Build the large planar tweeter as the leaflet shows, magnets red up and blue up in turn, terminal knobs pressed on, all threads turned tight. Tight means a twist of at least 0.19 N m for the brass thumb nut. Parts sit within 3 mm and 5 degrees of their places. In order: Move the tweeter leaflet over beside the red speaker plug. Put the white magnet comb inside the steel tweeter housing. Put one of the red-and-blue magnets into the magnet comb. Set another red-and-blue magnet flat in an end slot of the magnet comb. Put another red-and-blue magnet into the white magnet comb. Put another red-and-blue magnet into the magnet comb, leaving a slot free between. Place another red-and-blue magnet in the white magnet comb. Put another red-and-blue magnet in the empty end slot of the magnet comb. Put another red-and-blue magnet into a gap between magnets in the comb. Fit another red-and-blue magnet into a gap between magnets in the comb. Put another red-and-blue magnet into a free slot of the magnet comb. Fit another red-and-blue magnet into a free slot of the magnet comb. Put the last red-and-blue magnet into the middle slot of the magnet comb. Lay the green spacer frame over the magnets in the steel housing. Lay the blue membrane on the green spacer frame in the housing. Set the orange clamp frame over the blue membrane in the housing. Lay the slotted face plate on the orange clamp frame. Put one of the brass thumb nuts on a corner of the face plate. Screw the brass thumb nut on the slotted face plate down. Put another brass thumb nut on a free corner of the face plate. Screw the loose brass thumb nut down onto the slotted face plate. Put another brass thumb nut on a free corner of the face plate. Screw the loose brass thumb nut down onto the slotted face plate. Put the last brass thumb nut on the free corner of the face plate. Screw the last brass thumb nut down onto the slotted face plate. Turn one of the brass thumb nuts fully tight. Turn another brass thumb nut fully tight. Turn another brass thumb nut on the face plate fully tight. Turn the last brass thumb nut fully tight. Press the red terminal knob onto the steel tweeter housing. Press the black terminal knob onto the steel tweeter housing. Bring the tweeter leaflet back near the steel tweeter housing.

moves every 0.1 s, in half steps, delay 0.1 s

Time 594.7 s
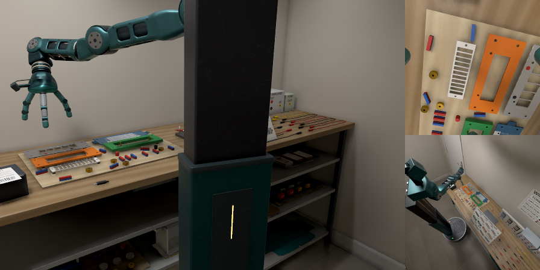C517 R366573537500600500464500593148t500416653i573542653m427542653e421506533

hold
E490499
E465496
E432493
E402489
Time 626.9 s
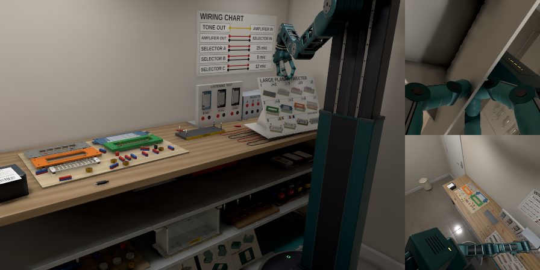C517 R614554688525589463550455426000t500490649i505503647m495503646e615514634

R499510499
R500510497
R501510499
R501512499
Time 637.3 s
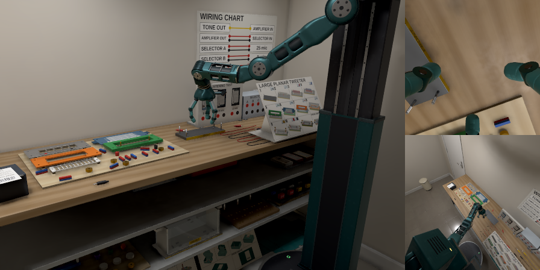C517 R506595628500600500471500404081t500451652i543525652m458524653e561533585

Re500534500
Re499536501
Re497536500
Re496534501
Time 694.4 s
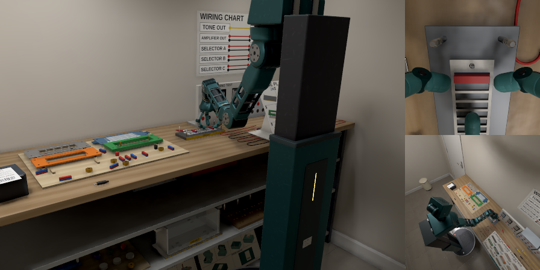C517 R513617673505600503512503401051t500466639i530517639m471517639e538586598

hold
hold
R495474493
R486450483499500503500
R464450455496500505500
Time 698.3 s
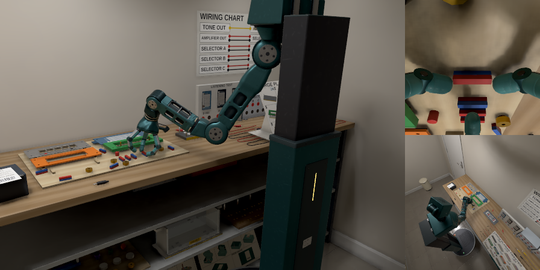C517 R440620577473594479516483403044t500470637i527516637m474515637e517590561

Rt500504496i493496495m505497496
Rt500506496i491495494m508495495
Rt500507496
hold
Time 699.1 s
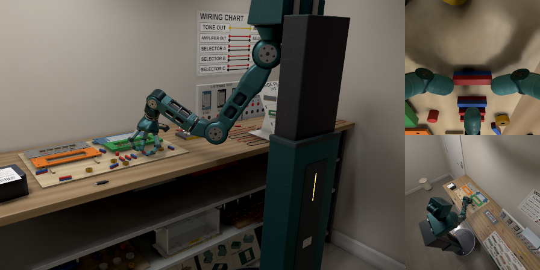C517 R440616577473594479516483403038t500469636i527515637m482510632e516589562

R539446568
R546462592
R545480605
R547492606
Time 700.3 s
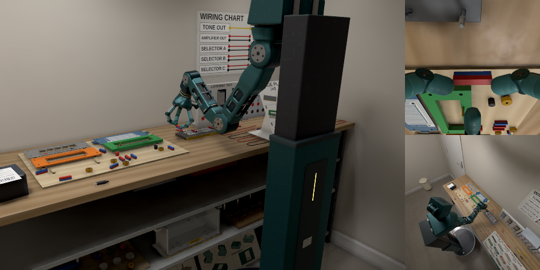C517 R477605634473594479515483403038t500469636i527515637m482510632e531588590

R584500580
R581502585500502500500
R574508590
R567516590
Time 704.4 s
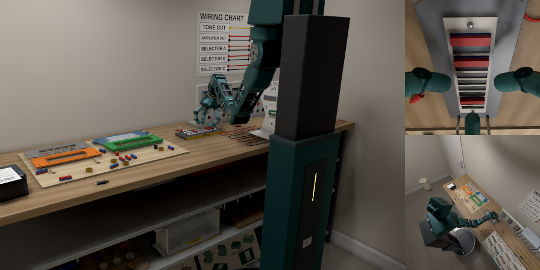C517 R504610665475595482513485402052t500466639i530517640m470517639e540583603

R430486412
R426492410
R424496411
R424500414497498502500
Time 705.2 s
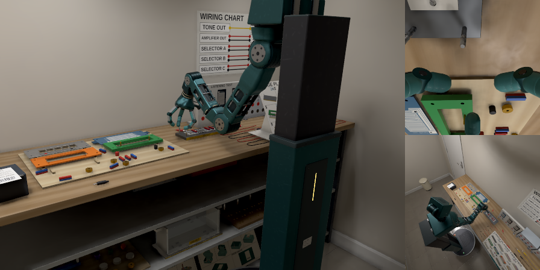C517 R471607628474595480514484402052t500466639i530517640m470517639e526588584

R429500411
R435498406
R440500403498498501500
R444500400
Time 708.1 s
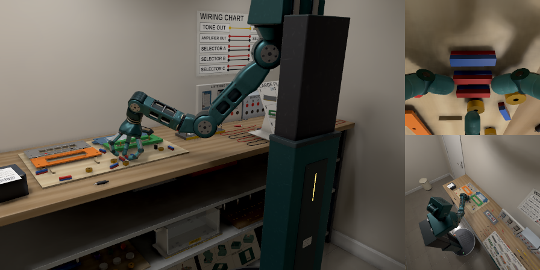C517 R424620565473594479516483403044t500469637i527515637m474515637e506582557

Rt500506497
Rt500507497i491495495
Rm501499500
hold
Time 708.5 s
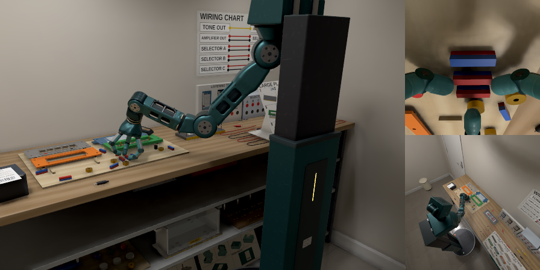C517 R424620565473594479516483403039t500469636i527515637m481511632e506582557

hold
R501472502
R505444507
R524436532
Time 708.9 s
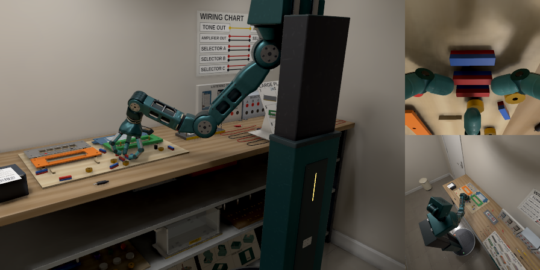C517 R424616565473594479516483403038t500469637i527515637m482511632e504581557

R548444562
R564464582
R570480590
R571494592
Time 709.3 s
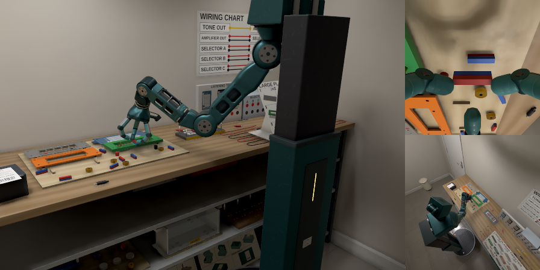C517 R435606579473594479516483403038t500469637i527515637m482511632e510584565

R570498590
R566500593
R563500598
R559500600
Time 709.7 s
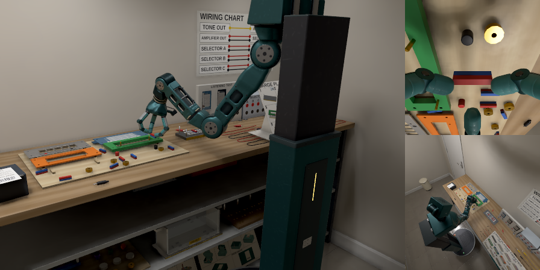C517 R448605597473594479516483403038t500469637i527515637m482511632e516587572

R560500597
R563500595500502500500
R568500592
R576500586
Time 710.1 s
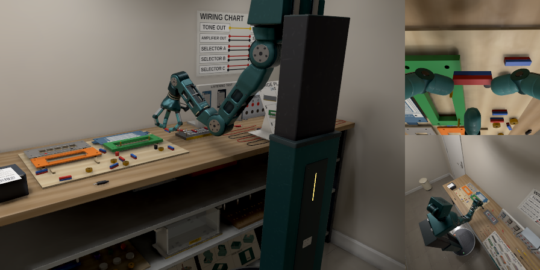C517 R462605618473594479515482403038t500469637i527515637m482511632e522588581

R581500583
R581500583
R578500585
R575502587
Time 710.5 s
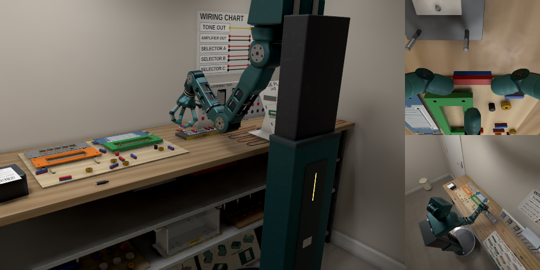C517 R481605639472594479515482403038t500469637i527515637m482511632e532587593

R571508589
R567516587502502499500
R563526581
R544534557
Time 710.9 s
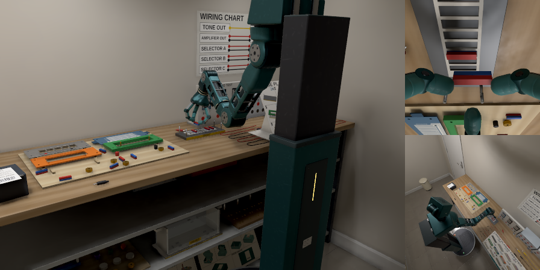C517 R496608658473594479515482403038t500469637i527515637m482511632e539583602

R524536532
R510524510
hold
R499500498
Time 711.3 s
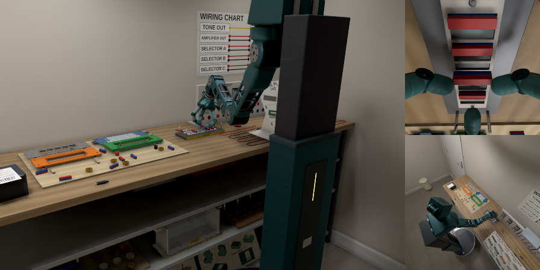C517 R501614664473594479514482403038t500469637i527515637m482511632e541583603

hold
R498500501
R497504499503500498500
R496508498505500497500
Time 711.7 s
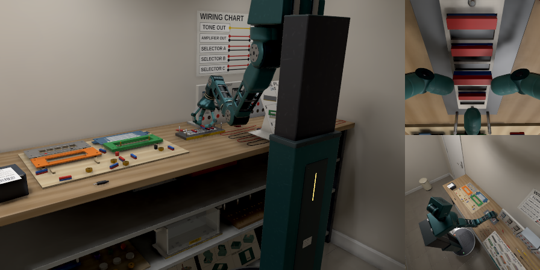C517 R501614664473594479514483403038t500469637i527515637m482511632e541583603

R496510498
R499512498501500497500
R500514500
R500512500
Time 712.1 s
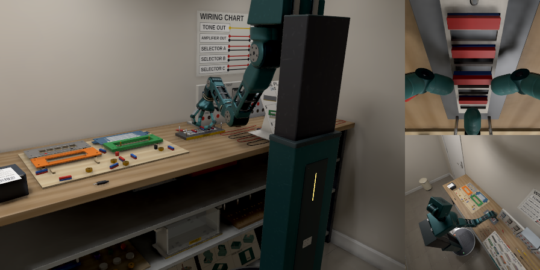C517 R501616664475595481514485402038t500469637i527515637m482511632e540584601

hold
hold
R500502500
hold
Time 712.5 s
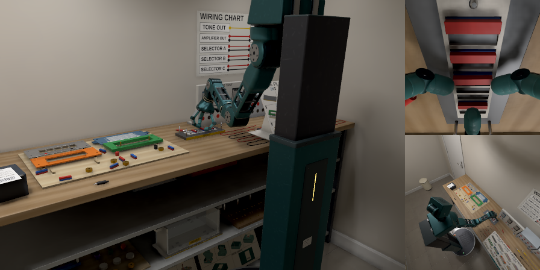C517 R501618664475595481514485402038t500469636i527515637m482511632e540585601

R500500500
hold
R500502500
R500504500t500505498i493496497
Rt500502499i498498499
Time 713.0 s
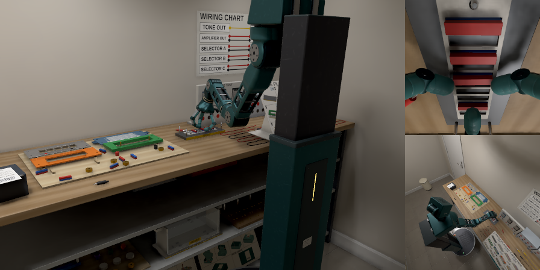C517 R501618664475595481514485402038t500469636i527515637m482511632e540585601

Rt500500501i501500500
Rt500499502i501501500m499501500
Rt500498502i502501501m498501500
Rt500497504i503502503m497502500
hold
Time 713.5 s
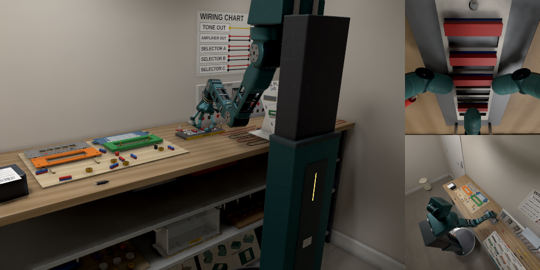C517 R501618664475595481514484402041t500468639i528516637m481511632e540585600

Rt500499501m496502501
hold
Rt500499499
hold
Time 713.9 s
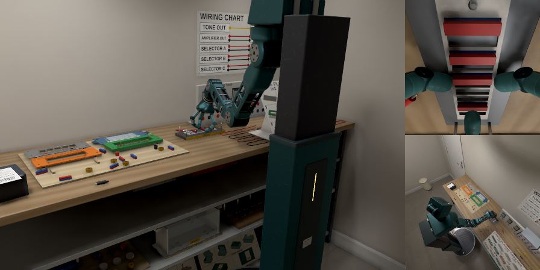C517 R501618664475595482514485402046t500467640i530517639m477513633e540585600

R500492500
R500486500t500501498
R500488500t500501499m496502504
Rt500499500m495503505
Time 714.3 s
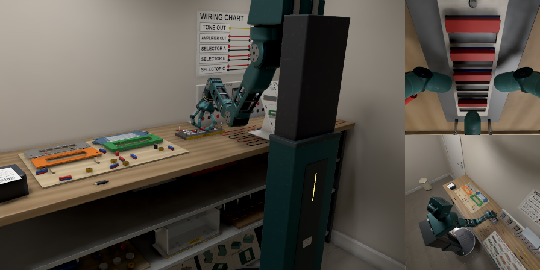C517 R501616664475595481514484402047t500467638i530517640m476514634e540584601

hold
Rm497502502
R497496499
R493478493m499501501
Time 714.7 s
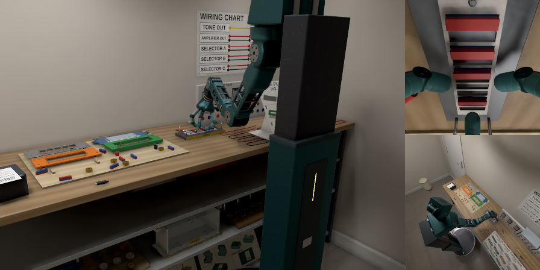C517 R501616664475595481514484402052t500466639i530517640m471517638e540584601

R484458480
R463460453502500499500
R442474426
R432486411502500496500
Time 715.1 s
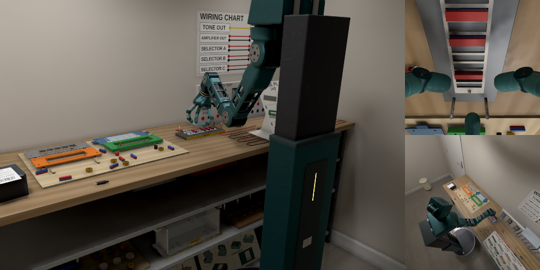C517 R493608654475595483514486402052t500466639i530517640m470517639e536585597

R428492409
R428498409501498497500
R429500411501498497500
R425500413501500497500
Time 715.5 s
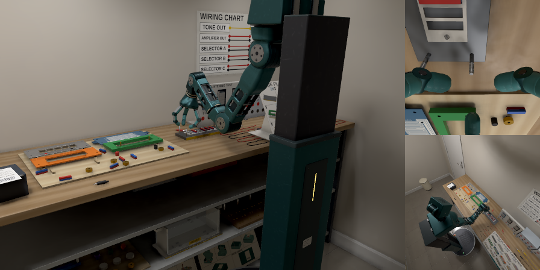C517 R477607634478596484514487402052t500466639i530517640m470517639e529588587

R424500414501500497500
R429500411501498497500
R432500408501498497500
R432498408501500497500
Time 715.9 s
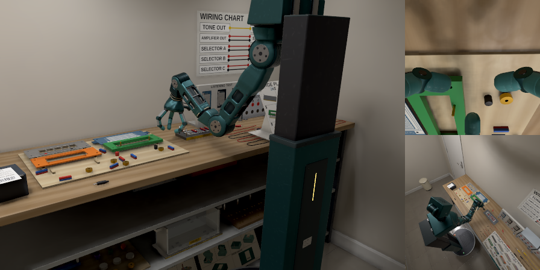C517 R462607615480597485514488402052t500466639i530517640m470517639e521588578

R430498410502500499500
R429500411503498498500
R429502411
R429500411501500497500
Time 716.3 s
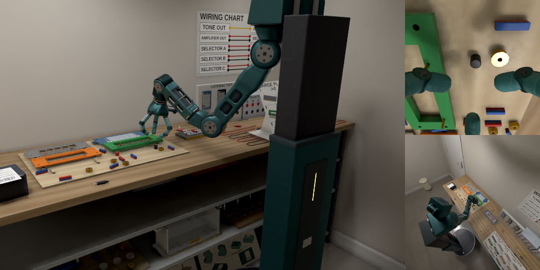C517 R446607595482598487514490402052t500466639i530517640m470517639e512585569

R430500410501500497500
R429500411501500497500
R429502411502500499500
R432506411502498499500
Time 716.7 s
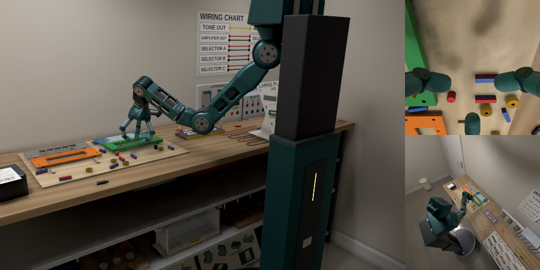C517 R431608576485598488514490401052t500466639i530517640m470517639e501578559

R436512418502498499500
R451518439502500499500
R469522463
R488516482
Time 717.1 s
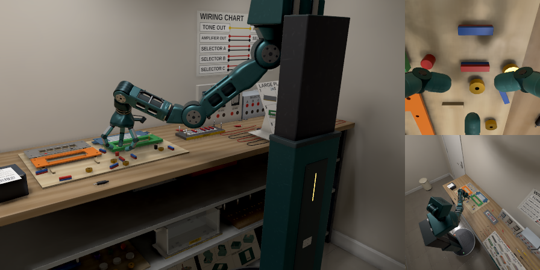C517 R420612562487599489514491401052t500466639i530517640m470517639e494571552

R497506495
hold
hold
hold
R500518500
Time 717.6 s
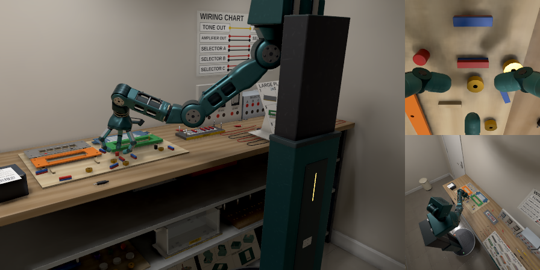C517 R419612561486598489514491401052t500466639i530517640m470517639e494571552

R500534500
R501538502
R501530502
R502518499
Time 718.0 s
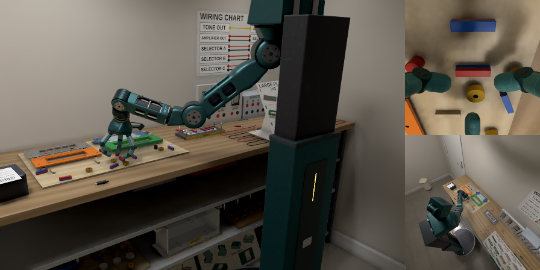C517 R419619561486598489514491401052t500466639i530517640m470517639e495572552

R500504500500500500500
R500500500
Rt500503498i497499497m502499498
Rt500509498i493496497m507496498
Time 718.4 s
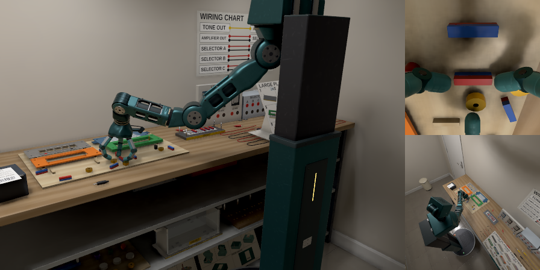C517 R419620561486598489514491401052t500466639i530517639m470517639e495572552

Rt500501500i499499500m501499500
Rt500501500i498499500m503498499
Rt500502498i494497497m505497497
Rt500506495i491495494m508495494
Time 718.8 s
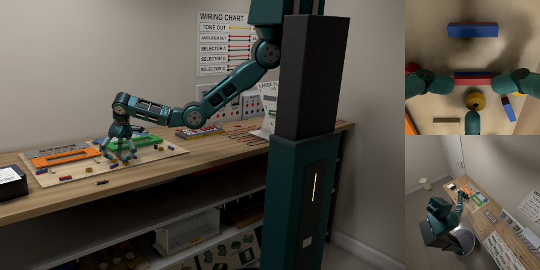C517 R419620561486598489514491401043t500469638i527515638m476514637e495572552

hold
Rt500508496i491495494m504497497
hold
hold
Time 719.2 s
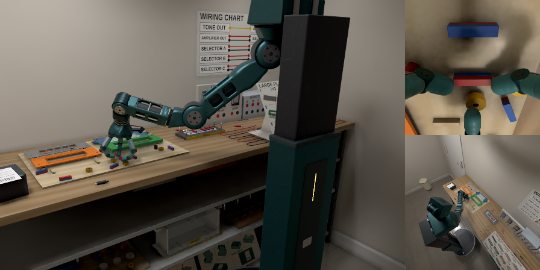C517 R419620561486598489514491401038t500469637i527515637m482510632e495572552

R500474500
R499448498500496500500
R496430483502476499500
R493428468503452498500
